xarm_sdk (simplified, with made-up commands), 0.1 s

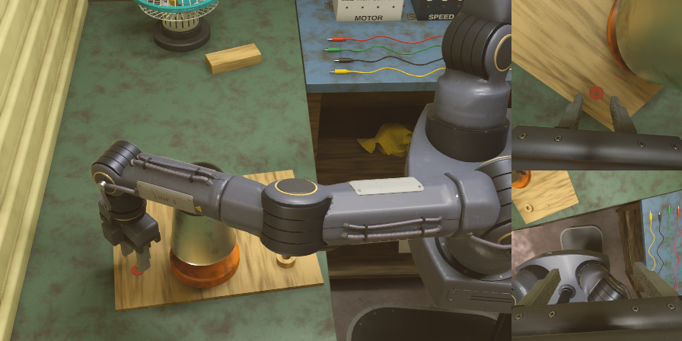R 255 -181 455, 0 0 -100, 0 -100 0, 110. L 663 183 49, 0 -1 -100, -76 65 0, 39. Base. Camera 365 1012 1108, 7 -71 -70, -99 -10 0
right.set_servo_cartesian([255.4, -180.9, 454.5, -180.0, 0.1, 0.0])
right.set_gripper_position(850)
left.set_servo_cartesian([662.9, 183.1, 49.2, -180.0, -0.4, -130.3])
left.set_gripper_position(302)
base.move(0.0, 0.0, 0.0)

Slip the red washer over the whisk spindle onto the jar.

right.set_servo_cartesian([255.6, -180.7, 454.5, -180.0, 0.1, 0.0])
left.set_servo_cartesian([663.0, 182.9, 33.3, -180.0, -0.4, -130.2])
base.move(-0.2, -0.1, 0.0)
